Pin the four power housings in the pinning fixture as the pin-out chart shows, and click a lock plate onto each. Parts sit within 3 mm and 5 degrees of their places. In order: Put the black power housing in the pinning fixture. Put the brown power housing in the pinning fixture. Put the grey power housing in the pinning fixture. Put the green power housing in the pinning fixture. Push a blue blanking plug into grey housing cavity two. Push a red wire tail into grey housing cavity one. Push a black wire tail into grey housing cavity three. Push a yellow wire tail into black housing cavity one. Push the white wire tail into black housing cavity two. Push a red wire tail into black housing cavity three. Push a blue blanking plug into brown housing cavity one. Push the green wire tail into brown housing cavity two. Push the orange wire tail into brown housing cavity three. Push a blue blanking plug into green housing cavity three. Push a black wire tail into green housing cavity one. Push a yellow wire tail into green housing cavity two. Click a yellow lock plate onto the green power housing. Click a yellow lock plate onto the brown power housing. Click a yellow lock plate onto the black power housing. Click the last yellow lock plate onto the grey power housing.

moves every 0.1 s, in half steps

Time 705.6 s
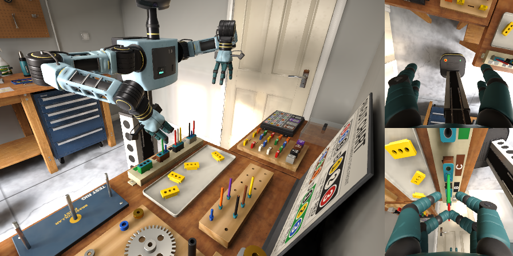C527 R476588411536582544423500564022t519481631i519519631m481505624r481495624e385530413 L538554493500600500451500413111t519566631i519434631m481434631r481566631e552516566

Rt500504500i500497500m500481486
hold
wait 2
R486498489
R475498476
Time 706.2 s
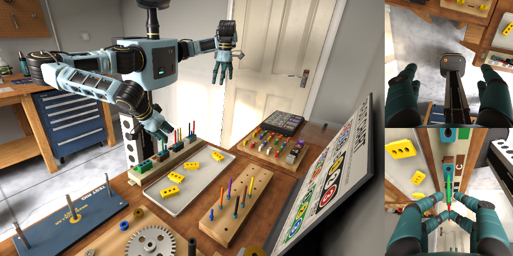C527 R476588410536582544423500564017t519483631i519517631m481505624r481495624e385530413 L538554493500600500451500413111t519566631i519434631m481434631r481566631e552516566

R470498469
R475500474
R485504484
R493510494
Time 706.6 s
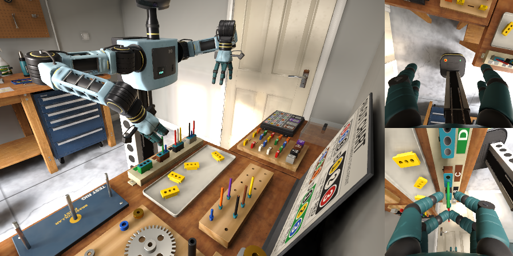C527 R472588406536582544423500564017t519483631i519517631m481505624r481495624e384530414 L538554493500600500451500413111t519566631i519434631m481434631r481566631e552516566

R496516499
R498520502
R498522502r500518487
R497524503
